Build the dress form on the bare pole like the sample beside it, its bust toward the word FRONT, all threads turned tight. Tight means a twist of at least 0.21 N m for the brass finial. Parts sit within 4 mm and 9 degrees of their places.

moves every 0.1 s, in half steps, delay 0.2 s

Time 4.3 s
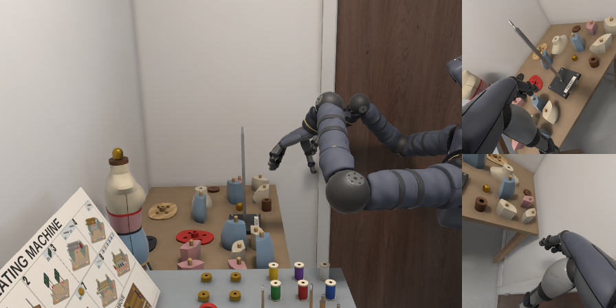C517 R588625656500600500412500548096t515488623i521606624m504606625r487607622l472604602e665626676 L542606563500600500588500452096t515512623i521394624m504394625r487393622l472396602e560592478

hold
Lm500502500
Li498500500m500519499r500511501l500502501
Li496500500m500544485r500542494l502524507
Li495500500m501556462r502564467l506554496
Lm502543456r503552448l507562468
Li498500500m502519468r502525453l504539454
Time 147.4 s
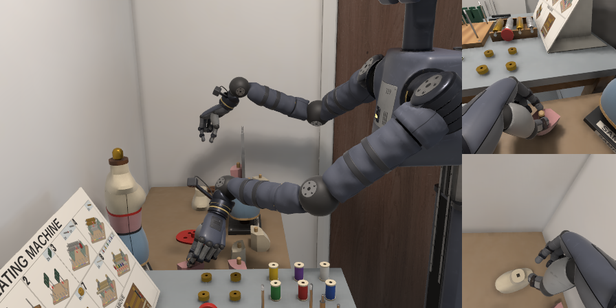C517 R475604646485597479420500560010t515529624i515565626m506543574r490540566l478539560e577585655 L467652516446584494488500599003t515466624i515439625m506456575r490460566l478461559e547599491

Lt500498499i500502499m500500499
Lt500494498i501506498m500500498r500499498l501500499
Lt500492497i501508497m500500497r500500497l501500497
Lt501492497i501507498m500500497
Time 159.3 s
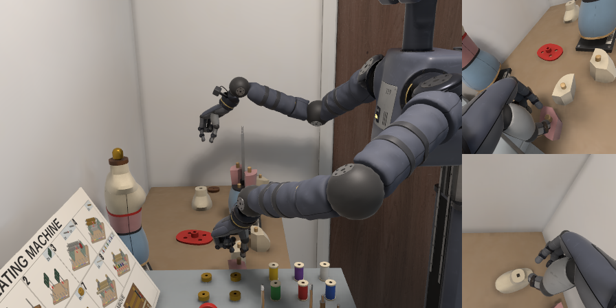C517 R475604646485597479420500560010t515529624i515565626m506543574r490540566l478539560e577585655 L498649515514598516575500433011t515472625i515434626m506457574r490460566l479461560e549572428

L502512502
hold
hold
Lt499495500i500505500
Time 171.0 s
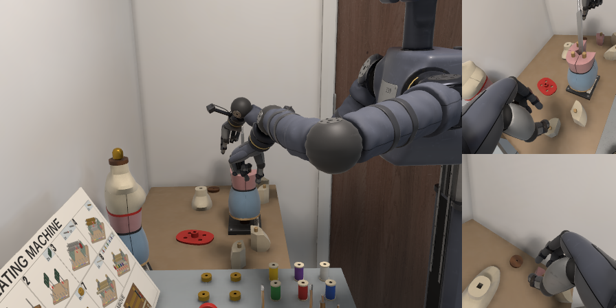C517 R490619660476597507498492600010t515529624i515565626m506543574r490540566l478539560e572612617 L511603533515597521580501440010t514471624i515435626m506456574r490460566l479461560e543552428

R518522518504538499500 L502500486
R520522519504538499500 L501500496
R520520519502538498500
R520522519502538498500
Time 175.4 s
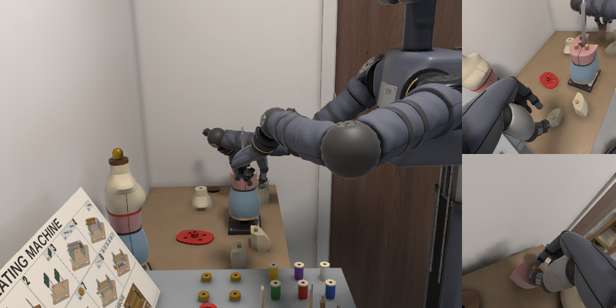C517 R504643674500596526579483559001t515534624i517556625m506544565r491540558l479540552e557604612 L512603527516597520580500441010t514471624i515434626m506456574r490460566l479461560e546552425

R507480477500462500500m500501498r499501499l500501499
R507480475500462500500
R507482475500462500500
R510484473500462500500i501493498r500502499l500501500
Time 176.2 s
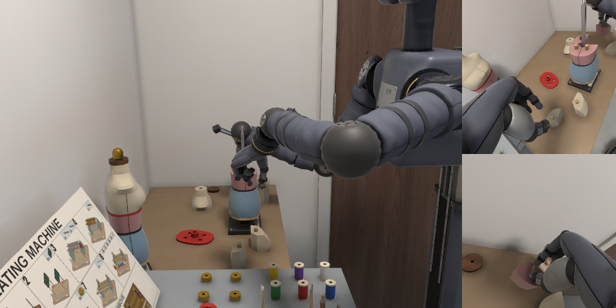C517 R507635663486596522533483593002t515534624i517557626m506545563r490543556l478542551e579619608 L512603527516597520580500441010t514471624i515434626m506456574r490460566l479461560e546552425

R507484475500462500500
R509484475500462500500
R507484475500462500500
R508484473500462500500
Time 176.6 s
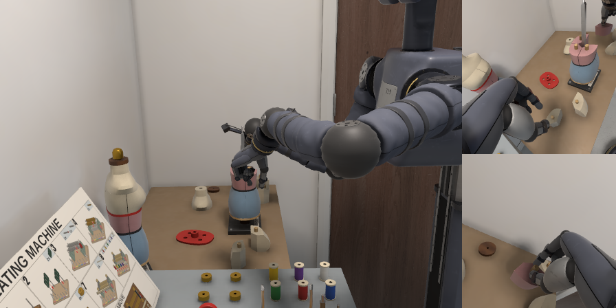C517 R508631657480596518505483598002t515534624i517557626m506545563r490543556l478542551e589622610 L512603527516597520580500441010t514471624i515434626m506456574r490460566l479461560e546552425

R508484473500462500500
R507484475500462500500
R507484475500462500500e541500527
R507484475498462500500
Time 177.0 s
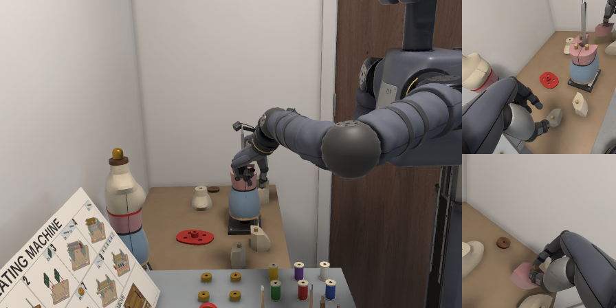C517 R509628651476596511476483596002t515534624i517557626m506545563r490543556l478542551e598623613 L512603527516597520580500441010t514471624i515434626m506456574r490460566l479461560e546552425

R507484475498462500500t503509498
R507484475500462502500
R507484475500462502500
R507484475500462500500
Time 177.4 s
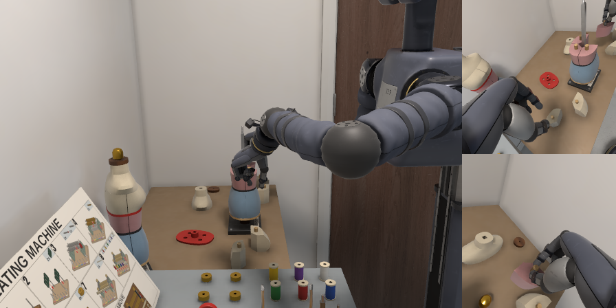C517 R511624645474596504450483585002t516534624i517557626m506545563r490543556l478542551e606623619 L512603528516597520580500441010t514471624i515434626m506456574r490460566l479461560e546552425

R507484475500462500500
R505484474500462500500
R505484474498462500500t500508497
R507484475498462500500e523478539
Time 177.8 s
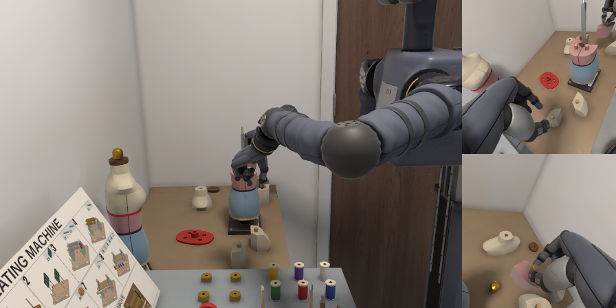C517 R512621639474596496427483567001t517535624i517557626m506545563r490543556l478542551e612620625 L512603527515597520580500441010t514471624i515434626m506456574r490460566l479461560e546552425

R507484475500462500500
R507484475500462500500
R505484474500462500500
R503484474498462500500
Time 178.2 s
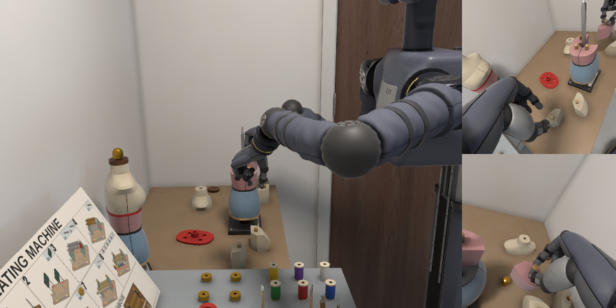C517 R514617633476596489411483543001t517535624i517557626m506545563r490543556l478542551e617616634 L512603527515597520580500441010t514471624i515434626m506456574r490460566l479461560e546552425

R506484472498462500500
R506484472500462500500
R504484472500462500500
R503484474498462500500
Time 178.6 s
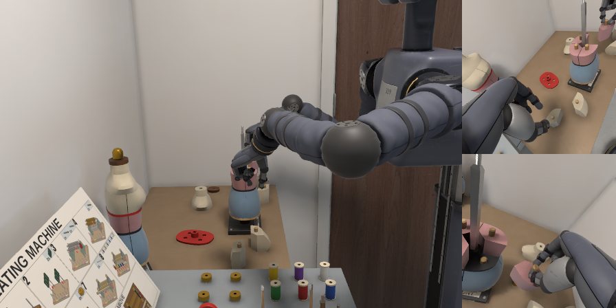C517 R515614626481597482403483515001t517535624i517557626m506545563r490543556l478542551e617611641 L512603527515597520580500441010t514471624i515434626m506456574r490460566l479461560e546552425

R502486472498462500500
R502486472500462500500
R500486472500462502500
R500488472498462500500t499508497i501492497
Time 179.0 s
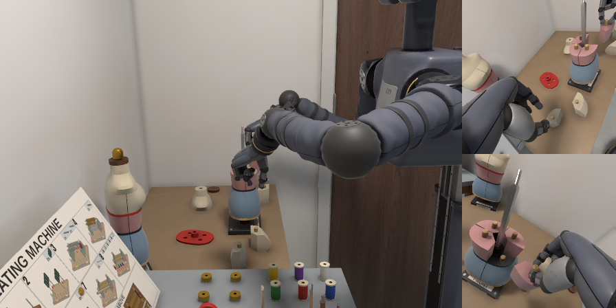C517 R516611620487597477402484487001t517535624i517557626m506545563r490543556l478542551e615606647 L512603527515597520580500441010t514471624i515434626m506456574r490460566l479461560e546552425

R498490471498464500500
R496492471500468500500
R489492462500480500500
R484494454500490500500
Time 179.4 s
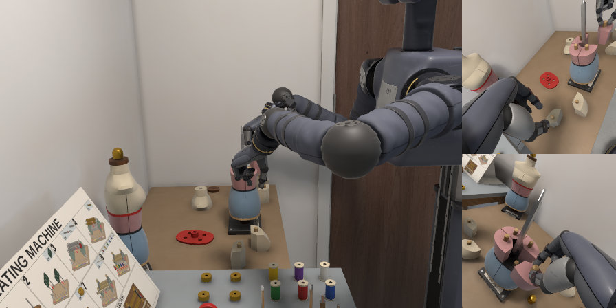C517 R516609614493596474409483461002t516534624i516557625m506545563r490543556l478542551e609602651 L512603528515597520580500441010t514471624i515434626m506456574r490460566l479461560e546552425

R481500461
R483506474
R490506487
hold
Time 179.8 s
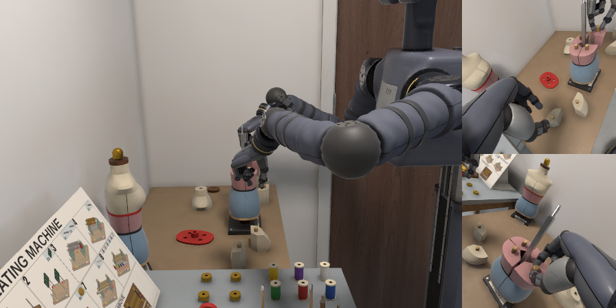C517 R512609606495597474411484457002t515534624i516557625m506545563r490543556l478542551e603603650 L512603527515597520580500441010t514471624i515434626m506456574r490460566l479461560e546552425

R500498500
hold
hold
R496502499500496500500e493506495
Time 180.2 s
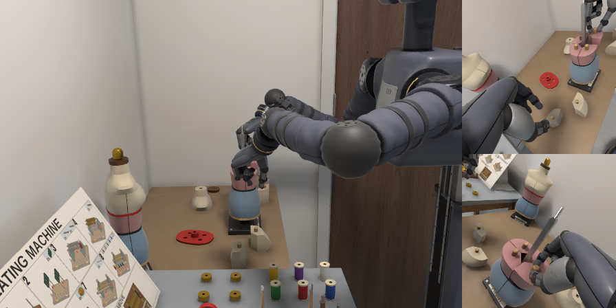C517 R511609605495596474411483457002t515534624i516557625m506545563r490543556l478542551e602603649 L512603528515597520580500441010t514471624i515434626m506456574r490460566l479461560e546552425

R492504497500494500500
R492506497500494498500
R492504497500494498500
hold
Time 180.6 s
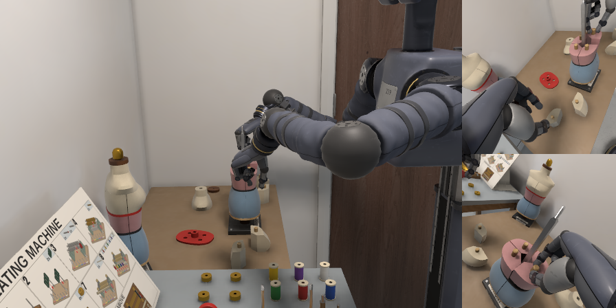C517 R510610605496596474413484454002t515534624i516557625m506545563r490543556l478542551e600604649 L512603527516597520580500441010t514471624i515434626m506456574r490460566l479461560e546552425

R498500500500498500500
hold
hold
R502500498500504498500
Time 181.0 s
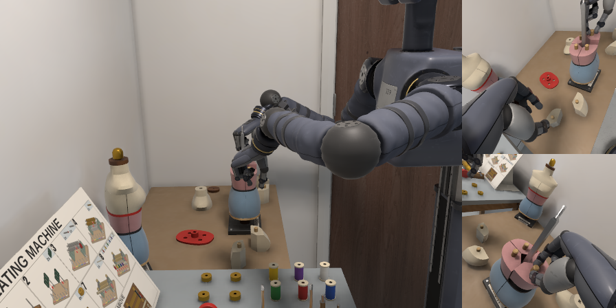C517 R509610604497597474414484452002t515534624i516557625m506545563r490543556l478542551e599603649 L512603527515597520580500441010t514471624i515434626m506456574r490460566l479461560e546552425

R502502498502508498500
R500506498
R500510498500502500500
R500512500
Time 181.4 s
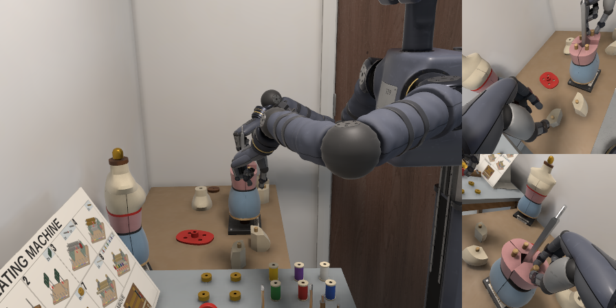C517 R510611604497597475412485455002t515534624i516557625m506545563r490543556l478542551e599604649 L512603527515597520580500441010t514471624i515435626m506456574r490460566l479461560e546552425

R500512500t502509498
R500512498
R502510498
R502506498
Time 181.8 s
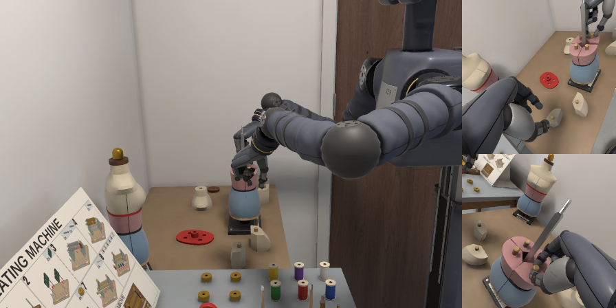C517 R509613604497597475412485455002t516534624i516557625m506545563r490543556l478542551e600604648 L512603527515597520580500441010t514471624i515434626m506456574r490460566l479461560e546552425

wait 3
Rt500504499i500496499
R500500500t500499500i500499500
Rt500498500i500501500
Rt500497500i500503500
Rt500496500i500504500
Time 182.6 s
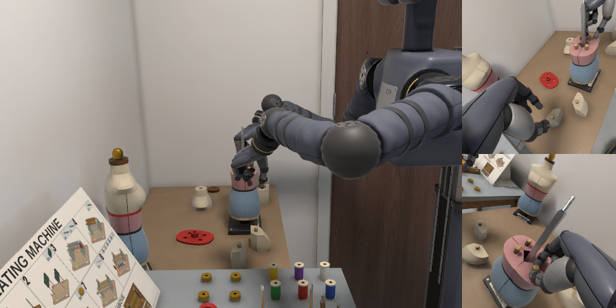C517 R510614604497597475412485455003t515533624i516558626m506545563r490543556l478542551e601605648 L512603527515597520580500441010t514471624i515434626m506456574r490460566l479461560e546552425

Rt500495500i499506500m500500502r500499502l500499501
Rt500494501m500497504r500497503l500500503
Rt499494501m500499507r500498506l500499503
Rm500500504r500499504l501498506
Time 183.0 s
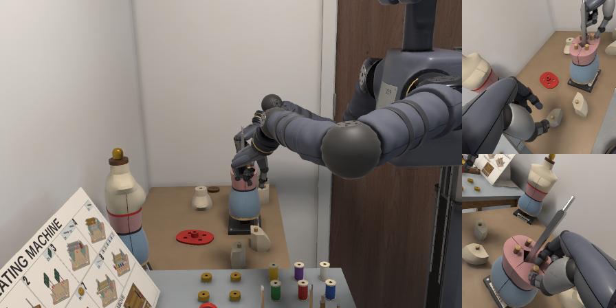C517 R510614604497597475412485455009t516530624i516564626m506544564r490542558l478541552e601605648 L512603527515597520580500441010t514471624i515434626m506456574r490460566l479461560e546552425

Rt500495501m500500503r500500503
R500500500m500500502r500500502l500500503
R500496500t500496500m500500502r500500502l500500502
R500492500t499497500m500500502r500500502
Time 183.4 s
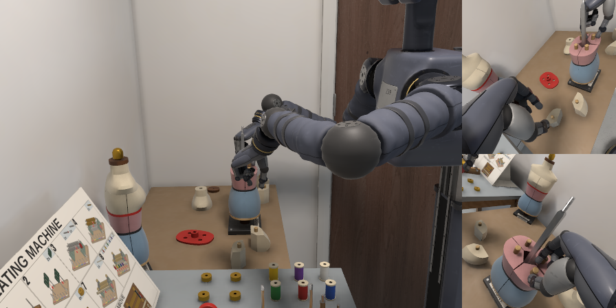C517 R510614604497597475412485455012t516527625i515565626m506543569r490540562l479539558e601604648 L512603527515597520580500441010t514471624i515434626m506456574r490460566l479461560e546552425

R500486500t499501500m500500502r500500502
R500482500t500504500m500500502r500500502
R500482500m500500502r500500502
R500486500t500503500m500500502
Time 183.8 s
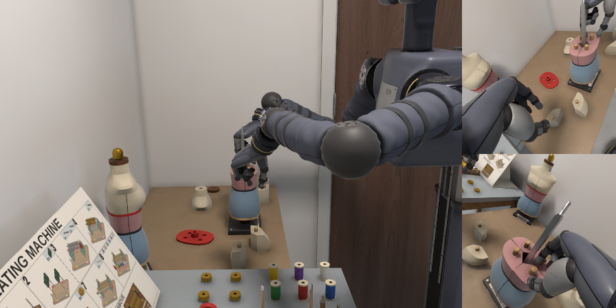C517 R510611604497597475412485455013t515526625i515565626m506543572r490540565l478539559e599604649 L512603527515597520580500441010t514471624i515434626m506456574r490460566l479461560e546552425

hold
Rm500501502
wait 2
R499478506500502500500
R496458512500506500500t500497500i500503500
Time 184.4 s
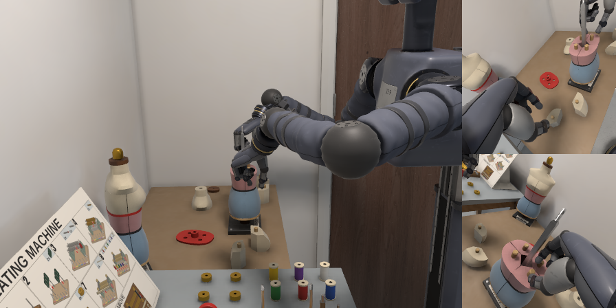C517 R510609604497597475412485455011t515528625i515565626m507544574r490540566l479539559e599603649 L512603527515597520580500441010t514471624i515434626m506456574r490460566l479461560e546552425

R490448517498516498500t500492500i500508500
R482448518496526498500
R473446521499534496500
R467446520499536496500
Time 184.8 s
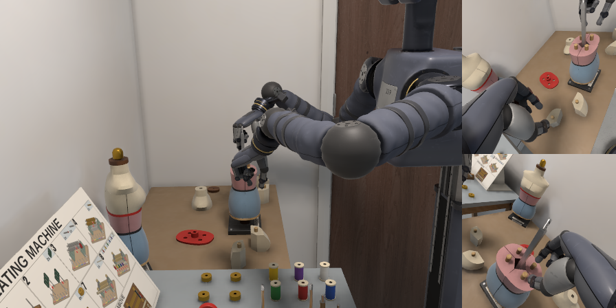C517 R508600607495597474408486463018t515524625i515570626m507544575r490540566l479539559e594600651 L512603527515597520580500441010t514471624i515434626m506456574r490460566l479461560e546552425

R456450510496538498500
R448460499496538498500e436490482
R444470485496538498500
R441478474496536498500
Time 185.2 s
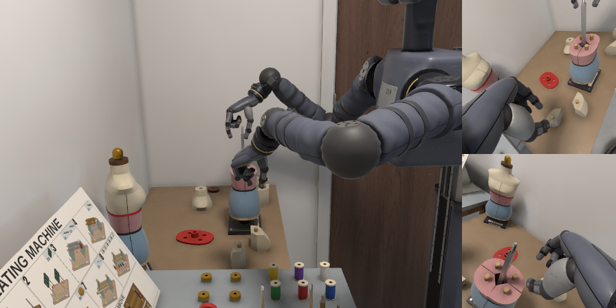C517 R499589610491596474401488490023t515521625i515573626m507544575r490540566l479539559e583596650 L512603528515597520580500441010t514471624i515434626m506456574r490460566l479461560e546552425

R442488468496536498500
R442494462496538499500
R445500461496538499500
R445506459496538499500
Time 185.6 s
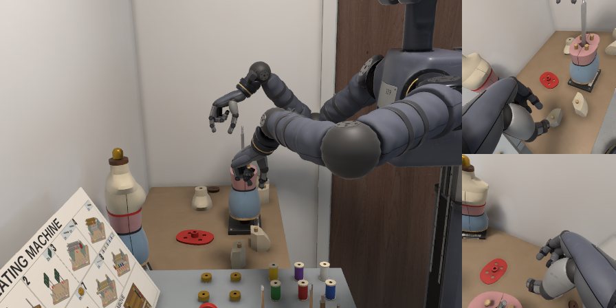C517 R486585604486596474402491519023t515521625i515573626m507544575r490540566l479539559e568595641 L512603527515597520580500441010t514471624i515434626m506456574r490460566l479461560e546552425

R449518457496538499500
R455528458498538500500
R462540463498536502500
R472550466496536501500
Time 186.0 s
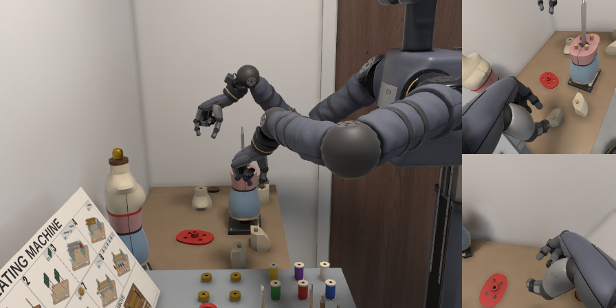C517 R474588595479595476412492546023t515521625i515573626m507544575r490540566l479539559e557596629 L512603527515597520580500441010t514471624i515434626m506456574r490460566l479461560e546552425

R482560471496538501500
R489564474496538501500
R497566477496536501500
R503568480496536501500
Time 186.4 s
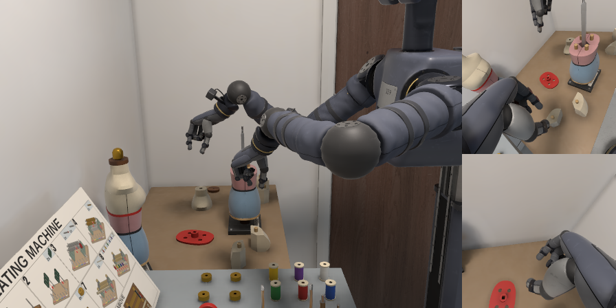C517 R468599588473594481428493570023t515521625i515573626m507544575r490540566l479539559e556601617 L512603527515597520580500441010t514471624i515434626m506456574r490460566l479461560e546552425

R506568483496538501500
R506568485496538501500
R504568484496538501500e509516459
R504570484496538501500e507514459
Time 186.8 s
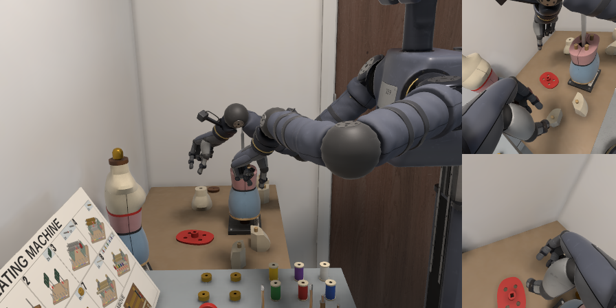C517 R468614584467593486451496587023t515521625i515573626m507544575r490540566l479539559e558607607 L512603527515597520580500441010t514471624i515434626m506456574r490460566l479461560e546552425

R504568484498536504500e506514454
R504568482498536504500e506512452
R504568484498538504500e502504450
R502568486498538504500e499500449
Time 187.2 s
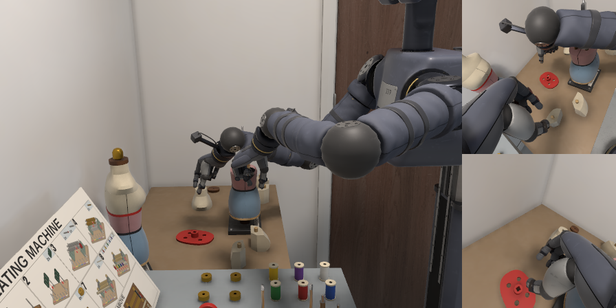C517 R469630581462592494478497597023t515521625i515573626m507544575r490540566l479539559e560610598 L512603527515597520580500441010t514471624i515434626m506456574r490460566l479461560e546552425

R500566486498536504500e492494455
R500562488498534504500e480484467
R497548492498526502500e476480483
R496534498498518502500e479480491
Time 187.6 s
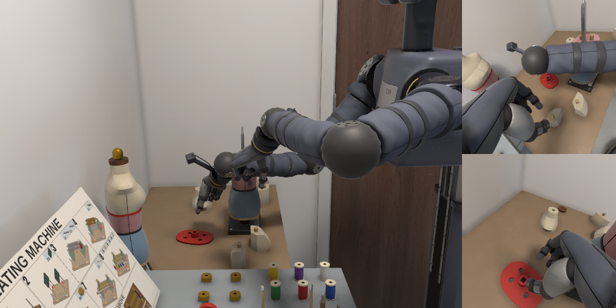C517 R469644578459591503506499600023t515521625i515573626m507544575r490540566l479539559e558608588 L512603527515597520580500441010t514471624i515434626m506456574r490460566l479461560e546552425

R498516500498510502500e488488496
R500504500
hold
hold
